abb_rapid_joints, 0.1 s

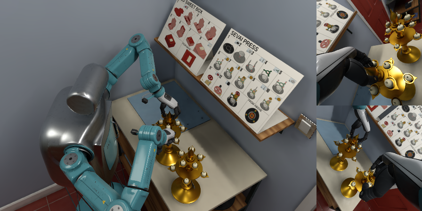R joints 104 47 -66 121 94 -79 26, 408 -108 410, 0 0 -100, 62 78 0, 30, tips 15 15 107, 16 78 107, 6 43 74. L joints 131 46 -106 131 78 -71 78, 422 133 351, 0 0 -100, -98 20 0, 31, tips 16 -23 125, 24 -70 125, 7 -70 126. Torso joints 328. Base. Camera 415 -789 1347, -4 71 -71, 100 5 -1
T_ROB_R: MoveAbsJ [104.0,46.8,-65.6,120.6,94.5,-79.3,25.9], vmax, fine, tool0;
T_ROB_R: g_MoveTo 30.4;
T_ROB_R: Set_thumb [15.5,15.4,107.1];
T_ROB_R: Set_index [15.9,78.2,107.2];
T_ROB_R: Set_middle [6.2,43.4,74.1];
T_ROB_L: MoveAbsJ [131.0,45.9,-105.6,131.4,78.4,-71.4,77.9], vmax, fine, tool0;
T_ROB_L: g_MoveTo 31.3;
T_ROB_L: Set_thumb [15.7,-23.4,124.6];
T_ROB_L: Set_index [24.1,-69.6,125.2];
T_ROB_L: Set_middle [6.9,-69.8,125.6];
Set_torso [327.7];
Set_base [0.0,0.0,0.0];

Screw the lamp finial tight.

T_ROB_R: MoveAbsJ [103.9,46.9,-65.6,120.7,94.4,-79.2,25.9], vmax, fine, tool0;
T_ROB_R: g_MoveTo 30.3;
T_ROB_R: Set_thumb [15.6,15.4,107.1];
T_ROB_R: Set_index [16.0,78.5,107.2];
T_ROB_R: Set_middle [6.2,43.6,74.2];
T_ROB_L: MoveAbsJ [133.4,35.0,-107.3,129.0,81.0,-85.3,107.2], vmax, fine, tool0;
T_ROB_L: g_MoveTo 30.5;
T_ROB_L: Set_thumb [15.6,-23.5,124.6];
T_ROB_L: Set_index [24.1,-69.3,125.2];
T_ROB_L: Set_middle [6.9,-69.4,125.6];
